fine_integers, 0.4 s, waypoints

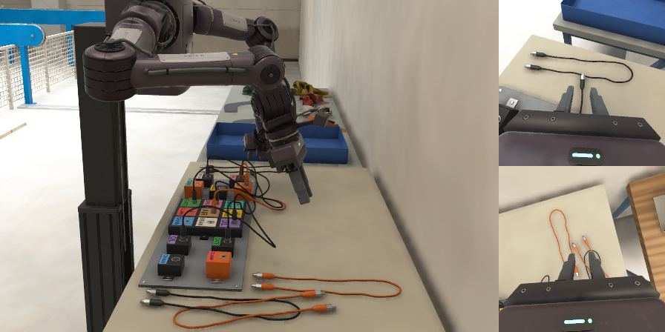R 444 -418 251, 37 -6 -93, -17 -99 0, 25. L 305 411 82, -19 67 -71, 97 25 -2, 32. Base. Camera 385 -1541 670, -5 95 -31, 100 6 2
44353,-41771,25090,30422,-2629,5872,2547,30494,41061,8170,-15132,-19272,-5910,3152,0,0,0

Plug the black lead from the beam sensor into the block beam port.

44168,-41657,25167,30418,-2626,5886,2547,30907,41180,5261,-14968,-19191,-6420,3152,4,-2,1
